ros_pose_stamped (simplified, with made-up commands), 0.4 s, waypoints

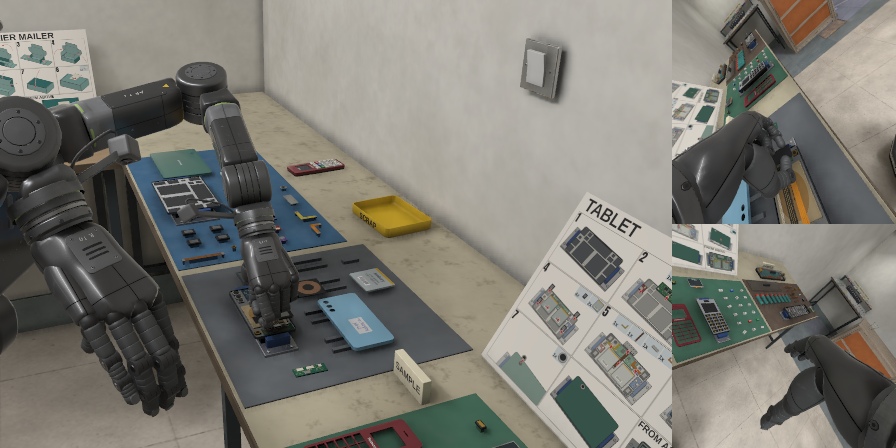R 431 -325 253, 0 0 -100, 88 -48 -1, 96, tips 15 -12 123, 21 106 124, 4 106 125, -13 107 122, -28 104 102. L 463 88 40, 1 0 -100, -50 86 0, 5, tips 18 -32 106, 18 -61 108, 6 -43 69, -10 -41 61, -22 -40 56. Base. Camera 675 -837 647, -10 90 -42, 99 11 2
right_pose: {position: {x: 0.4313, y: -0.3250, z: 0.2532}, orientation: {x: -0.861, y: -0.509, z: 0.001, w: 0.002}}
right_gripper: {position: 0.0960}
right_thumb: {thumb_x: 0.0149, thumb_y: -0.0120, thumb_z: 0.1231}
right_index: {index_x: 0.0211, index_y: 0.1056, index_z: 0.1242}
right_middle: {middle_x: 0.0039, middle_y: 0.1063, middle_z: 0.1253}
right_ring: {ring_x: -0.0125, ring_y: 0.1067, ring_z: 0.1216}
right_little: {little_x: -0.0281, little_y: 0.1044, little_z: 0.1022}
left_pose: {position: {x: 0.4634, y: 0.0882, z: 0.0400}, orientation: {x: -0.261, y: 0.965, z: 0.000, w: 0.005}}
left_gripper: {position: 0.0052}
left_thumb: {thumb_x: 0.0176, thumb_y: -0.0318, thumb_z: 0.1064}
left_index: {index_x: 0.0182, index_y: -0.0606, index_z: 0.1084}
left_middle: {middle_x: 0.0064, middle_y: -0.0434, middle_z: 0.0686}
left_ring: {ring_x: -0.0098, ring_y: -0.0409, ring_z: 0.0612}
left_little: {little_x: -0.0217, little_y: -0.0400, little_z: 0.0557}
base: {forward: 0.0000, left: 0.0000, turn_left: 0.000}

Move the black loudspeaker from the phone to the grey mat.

right_pose: {position: {x: 0.4309, y: -0.3247, z: 0.2534}, orientation: {x: -0.861, y: -0.509, z: 0.001, w: 0.002}}
left_pose: {position: {x: 0.4112, y: 0.1467, z: 0.0425}, orientation: {x: -0.263, y: 0.965, z: 0.007, w: 0.014}}
left_gripper: {position: 0.0000}
left_thumb: {thumb_x: 0.0175, thumb_y: -0.0348, thumb_z: 0.1044}
left_index: {index_x: 0.0191, index_y: -0.0549, index_z: 0.1060}
left_middle: {middle_x: 0.0063, middle_y: -0.0439, middle_z: 0.0680}
left_ring: {ring_x: -0.0098, ring_y: -0.0419, ring_z: 0.0602}
left_little: {little_x: -0.0211, little_y: -0.0400, little_z: 0.0552}
base: {forward: 0.0001, left: 0.0001, turn_left: 0.000}
